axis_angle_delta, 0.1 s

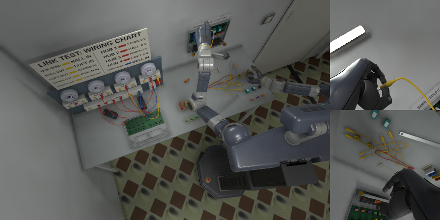R 564 -70 281, 97 26 0, -7 25 -97, 15, tips 15 25 124, 15 68 125, 7 43 75, -10 40 66, -21 39 60. L 632 277 614, 79 -8 -61, -61 6 -79, 0, tips 18 -35 106, 19 -56 108, 7 -45 62, -10 -43 56, -22 -42 51. Base. Camera -113 537 1474, 36 -1 -93, -11 -99 -3

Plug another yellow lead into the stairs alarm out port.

right position: 0.0 0.0 0.0; gripper: 1.6; thumb: 0.0 0.0 0.0; index: 0.0 0.0 0.0; middle: 0.0 0.0 0.0; ring: 0.0 0.0 0.0; little: 0.1 0.0 0.0
left position: 0.1 2.0 -0.5; rotation: -0.01 1.00 0.00 1.1; thumb: 0.2 -1.1 -0.5; index: 0.3 1.3 -1.0; middle: 0.0 0.0 0.0; ring: 0.0 0.1 0.0; little: 0.1 0.1 0.1
